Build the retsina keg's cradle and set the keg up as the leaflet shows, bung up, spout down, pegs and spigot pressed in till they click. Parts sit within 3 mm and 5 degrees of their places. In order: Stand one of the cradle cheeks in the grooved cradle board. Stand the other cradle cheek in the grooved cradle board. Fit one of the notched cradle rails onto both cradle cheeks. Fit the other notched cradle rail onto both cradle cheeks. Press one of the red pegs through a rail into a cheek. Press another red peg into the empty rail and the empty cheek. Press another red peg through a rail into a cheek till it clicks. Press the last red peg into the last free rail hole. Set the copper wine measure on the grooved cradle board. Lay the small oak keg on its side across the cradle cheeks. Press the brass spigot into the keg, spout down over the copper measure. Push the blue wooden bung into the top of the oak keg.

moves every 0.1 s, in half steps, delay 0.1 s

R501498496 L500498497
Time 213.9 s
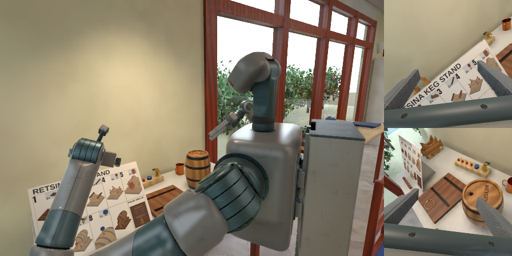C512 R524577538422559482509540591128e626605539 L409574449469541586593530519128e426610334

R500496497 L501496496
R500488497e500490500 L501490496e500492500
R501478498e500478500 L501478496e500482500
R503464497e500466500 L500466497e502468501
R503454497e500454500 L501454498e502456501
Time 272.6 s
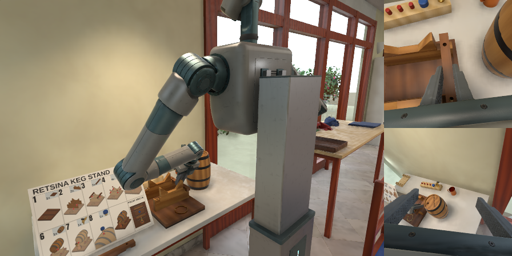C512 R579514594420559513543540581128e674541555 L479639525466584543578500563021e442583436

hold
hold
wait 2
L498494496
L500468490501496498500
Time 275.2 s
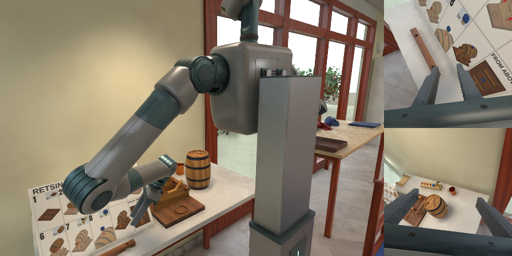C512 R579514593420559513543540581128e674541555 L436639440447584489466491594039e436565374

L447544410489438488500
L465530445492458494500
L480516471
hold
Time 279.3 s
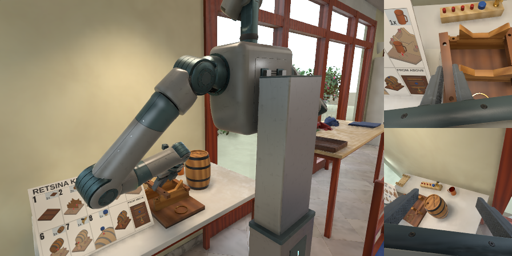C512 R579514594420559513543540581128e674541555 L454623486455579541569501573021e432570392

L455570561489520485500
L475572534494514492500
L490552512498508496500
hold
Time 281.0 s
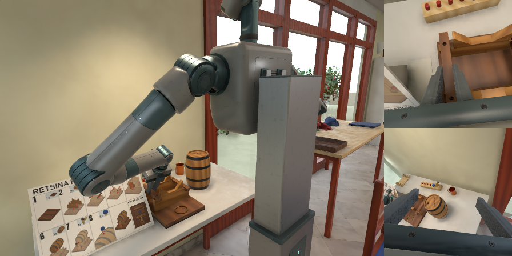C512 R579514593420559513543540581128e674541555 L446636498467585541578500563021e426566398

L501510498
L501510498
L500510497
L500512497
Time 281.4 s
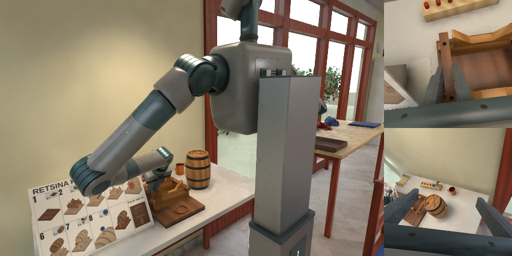C512 R579514594420559513543540581128e674541555 L446637498467585541578500563021e427567398

L500512497
L500510497
hold
hold
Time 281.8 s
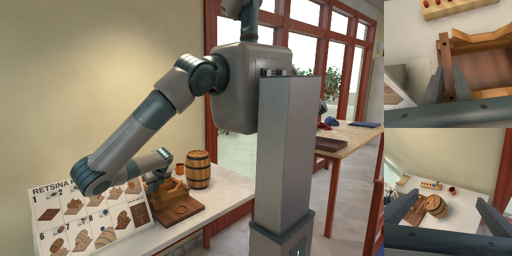C512 R579514593420559513543540581128e674541555 L446638498467585541578500562021e427567398

hold
L498508499
hold
hold
L497508497
L498508496
L499508494
L501508496
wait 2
L500508497
hold
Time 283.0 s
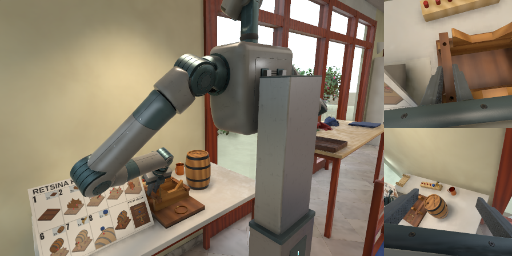C512 R579514594420559513543540581128e674541555 L446638498467585541578500562021e427567398

hold
L499508502
hold
L496508502
L496508499
L497508495
L499508492
L504508493
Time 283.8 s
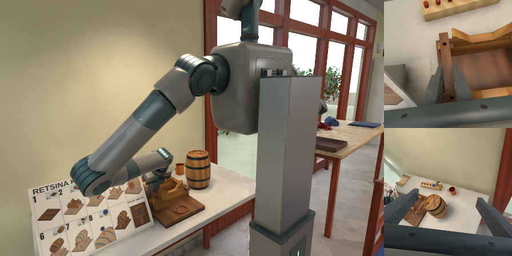C512 R579514593420559513543540581128e674541555 L446638498467585541578500562021e427567398

L504508495
L503508497
L500508497
hold
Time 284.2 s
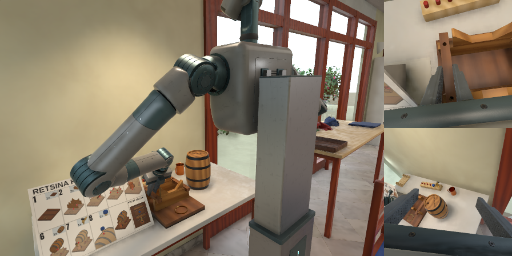C512 R579514593420559513543540581128e674541555 L446638498467585541578500562021e427567398

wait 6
L500506497
hold
L501506496
L499504494
L498504496
L497504497
L497506497
L498506499
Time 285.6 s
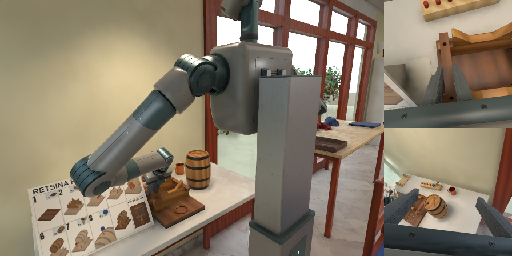C512 R579514594420559513543540581128e674541555 L446638498467585541578500562021e427567398

hold
L500504500
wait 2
L501504498
L504504498
hold
L504504495
L502504494501500498500
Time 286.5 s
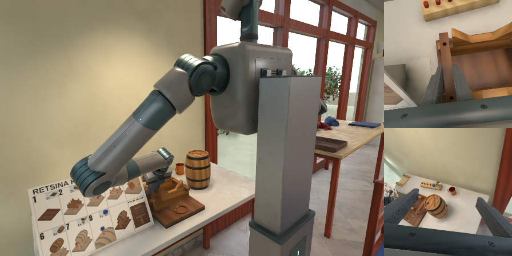C512 R579514593420559513543540581128e674541555 L446638499467585541578500563021e427567398

L501504493
hold
L499506494
L498506493
L496506492
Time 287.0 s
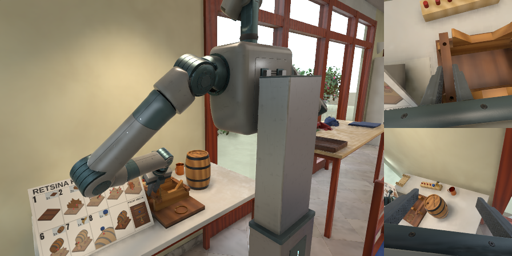C512 R579514594420559513543540581128e674541555 L446638498467585541578500562021e427567397

L495504493
L492506494
L494506495
L494506498
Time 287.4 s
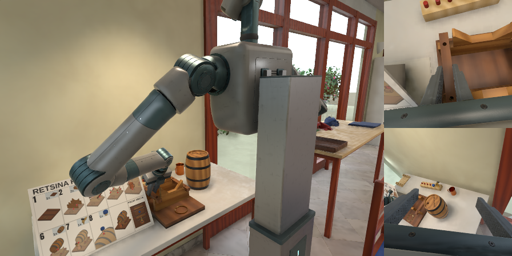C512 R579514594420559513543540581128e674541555 L446638498468585542578499562021e427567397

L494506498
L493504499
L494506501
hold
L496506502
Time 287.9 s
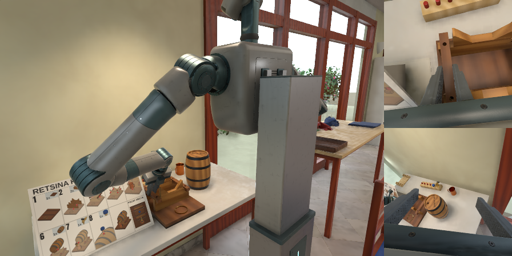C512 R579514593420559513543540581128e674541555 L445638499467585542578499562021e426567397

L499504502
L502504501
hold
L504506501
L506504499
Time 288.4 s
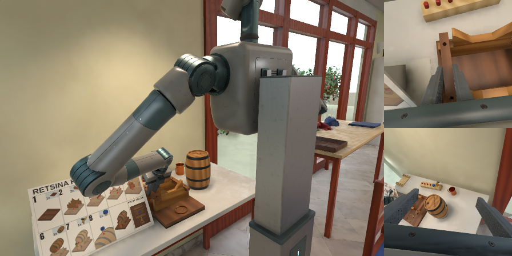C512 R579514593420559513543540581128e674541555 L445638499467585541578500563021e427567398

L508504499
L508504496
hold
hold
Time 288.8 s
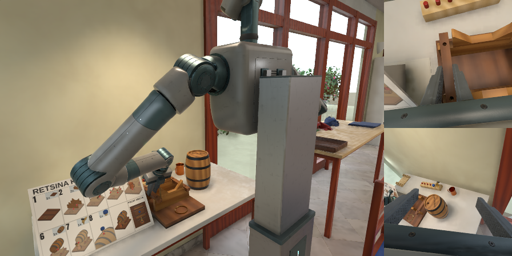C512 R579514593420559513543540581128e674541555 L446638499467585541578500563021e427567398

L508504496
L511504493
L509504492
hold
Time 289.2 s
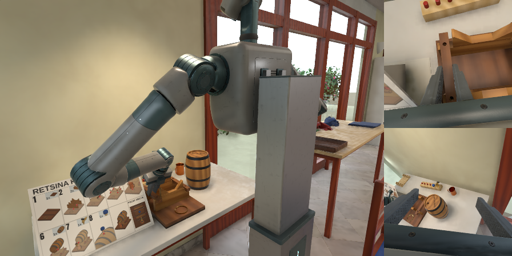C512 R579514593420559513543540581128e674541555 L446638499467585541578500563021e427567398

L504504493
hold
L501506493
L498506493
L495506493
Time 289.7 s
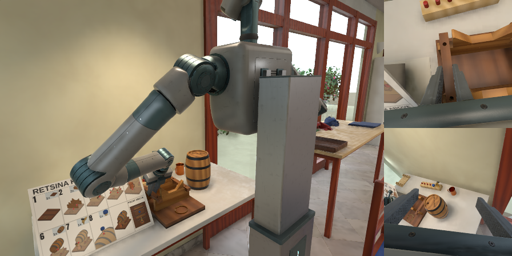C512 R579514594420559513543540581128e674541555 L446638498467585542578500563021e427567397

hold
L492506494
L491504495
L491506495
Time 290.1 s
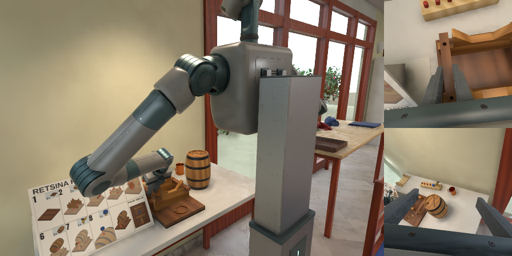C512 R579514594420559513543540581128e674541555 L446638498467585542578499562021e427567397

L491506495
L493506496
L491506498
L492506501
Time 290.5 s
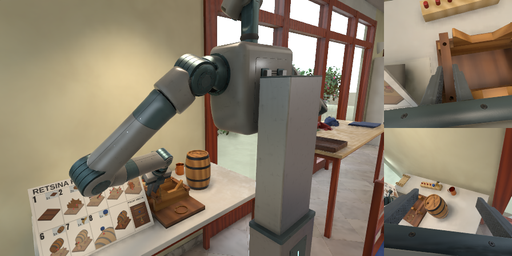C512 R579514593420559513543540581128e674541555 L446638498468585542578499562021e427566397

L492506501
L494506501
hold
L497506500
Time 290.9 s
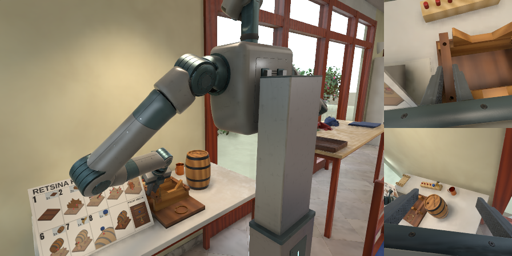C512 R579514593420559513543540581128e674541555 L445638499467585542578499562021e426567397

L500504500
hold
L501506498
L505504497
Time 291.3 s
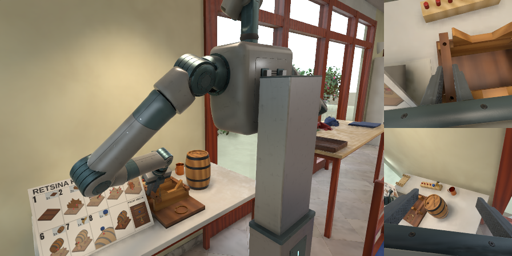C512 R579514594420559513543540581128e674541555 L445638499467585542578500563021e427567398

hold
L504504495
L500504497
L498504499
hold
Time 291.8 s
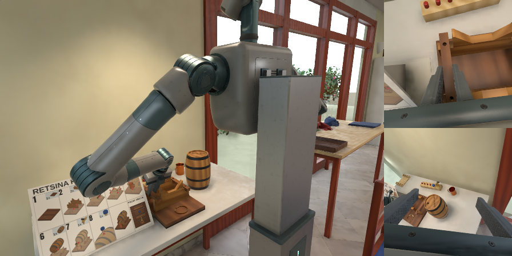C512 R579514593420559513543540581128e674541555 L446638499467585541578500563021e427567398

L498506499500498500500
hold
L500504497
L498504496
L498504499
hold
L498506496
L499504494
L498504496
L498504499
L500506497
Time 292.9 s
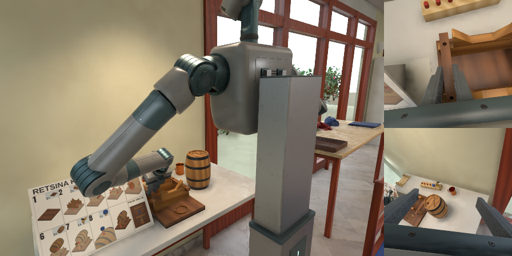C512 R579514594420559513543540581128e674541555 L446638499467585541578500563021e427567398

L498506496500502500500
L498504496500500500500
L500504497500496500500
L500504497500494500500
L499506494
L499504494500498500500
L500504497
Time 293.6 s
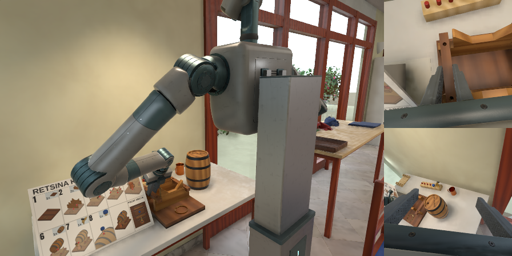C512 R579514593420559513543540581128e674541555 L446638499466585541577500564021e427568398

L501504496
L499506494
L501506493500504500500
hold
L499504494500500500500
L498506493498494499500
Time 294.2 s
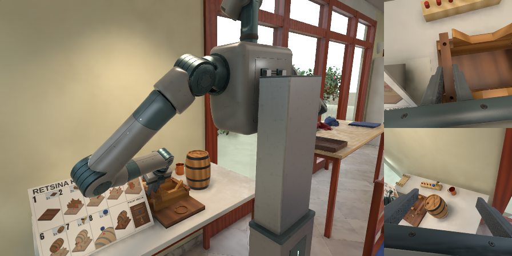C512 R579514594420559513543540581128e674541555 L446638498466585541578500563021e427567398

L496506492
L496506492498498499500
L497506495498502499500
L498506496498504499500
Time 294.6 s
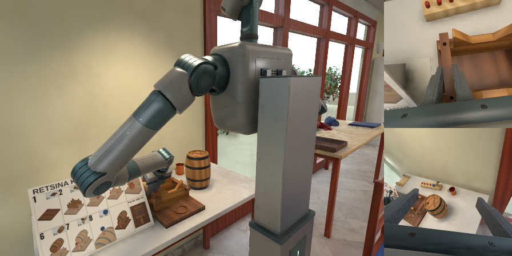C512 R579514594420559513543540581128e674541555 L446638498466585541577500564021e427568398

L495506496
L498506496
L497506497500500500500
L498506499
